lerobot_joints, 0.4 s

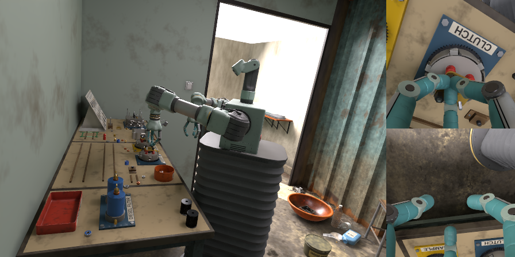R joints 79 68 -72 133 -130 122 116, 350 -312 132, 0 0 -100, 5 100 0, 50, tips 0 -33 147, 28 17 146, -28 16 146. L joints 101 -1 -111 74 -98 87 -131, 521 -66 98, 0 0 -100, -100 -6 0, 0, tips 0 6 144, 8 -4 145, -7 -4 145. Torso joints 385. Base. Camera -29 1157 550, 24 -94 -24, -95 -28 13
{"right_j1.pos": 78.8, "right_j2.pos": 68.3, "right_j3.pos": -71.7, "right_j4.pos": 133.4, "right_j5.pos": -129.8, "right_j6.pos": 121.7, "right_j7.pos": 115.6, "right_grip.pos": 35, "right_thumb_x.pos": 0.0, "right_thumb_y.pos": -33.0, "right_thumb_z.pos": 146.7, "right_index_x.pos": 28.4, "right_index_y.pos": 16.5, "right_index_z.pos": 146.5, "right_middle_x.pos": -28.3, "right_middle_y.pos": 16.1, "right_middle_z.pos": 146.3, "left_j1.pos": 101.1, "left_j2.pos": -1.4, "left_j3.pos": -111.3, "left_j4.pos": 73.7, "left_j5.pos": -98.1, "left_j6.pos": 86.7, "left_j7.pos": -131.3, "left_grip.pos": 0, "left_thumb_x.pos": 0.0, "left_thumb_y.pos": 6.5, "left_thumb_z.pos": 144.3, "left_index_x.pos": 7.6, "left_index_y.pos": -3.9, "left_index_z.pos": 144.9, "left_middle_x.pos": -7.0, "left_middle_y.pos": -3.8, "left_middle_z.pos": 145.0, "t1.pos": 385.3, "forward.pos": 0.0, "left.pos": 0.0, "turn_left.pos": 0.0}

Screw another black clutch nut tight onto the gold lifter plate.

{"right_j1.pos": 78.9, "right_j2.pos": 68.3, "right_j3.pos": -71.7, "right_j4.pos": 133.4, "right_j5.pos": -129.8, "right_j6.pos": 121.8, "right_j7.pos": 115.6, "right_grip.pos": 35, "right_thumb_x.pos": 0.0, "right_thumb_y.pos": -33.2, "right_thumb_z.pos": 146.4, "right_index_x.pos": 28.3, "right_index_y.pos": 16.3, "right_index_z.pos": 146.4, "right_middle_x.pos": -28.6, "right_middle_y.pos": 16.1, "right_middle_z.pos": 146.3, "left_j1.pos": 101.4, "left_j2.pos": -1.6, "left_j3.pos": -112.3, "left_j4.pos": 73.8, "left_j5.pos": -96.9, "left_j6.pos": 85.5, "left_j7.pos": -159.8, "left_grip.pos": 0, "left_thumb_x.pos": 0.0, "left_thumb_y.pos": 6.5, "left_thumb_z.pos": 143.2, "left_index_x.pos": 2.7, "left_index_y.pos": -1.9, "left_index_z.pos": 140.9, "left_middle_x.pos": -2.9, "left_middle_y.pos": -1.8, "left_middle_z.pos": 141.0, "t1.pos": 385.2, "forward.pos": 0.0, "left.pos": -0.1, "turn_left.pos": 0.0}
